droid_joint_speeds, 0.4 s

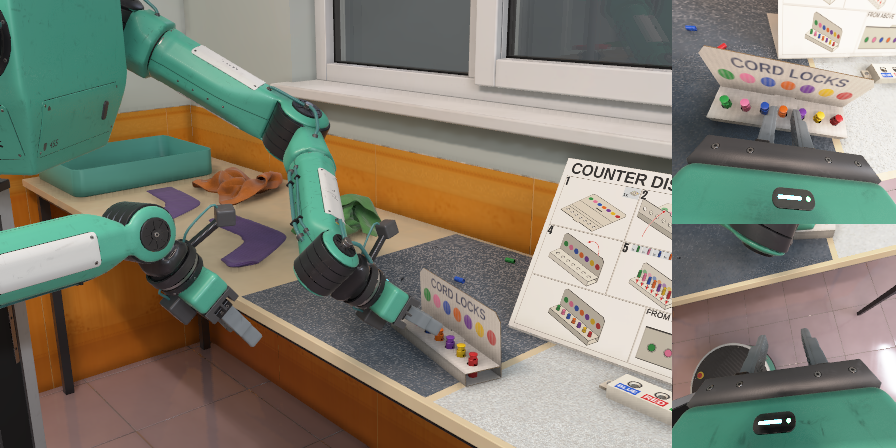R joints 15 59 -46 130 -138 52 12, 444 -190 113, 42 46 -78, 74 -68 0, 49. L joints 62 0 -99 67 16 -92 -64, 681 -1 53, 66 46 -60, 57 -82 0, 21. Torso joints 678. Camera 766 -1111 552, -19 94 -29, 98 19 -2

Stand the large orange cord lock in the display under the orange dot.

[0.00, -0.01, 0.00, 0.00, 0.00, 0.01, 0.00, 0.55, 0.08, 0.31, 0.02, 0.72, 0.09, -0.14, -0.13, 0.64, 0.000]
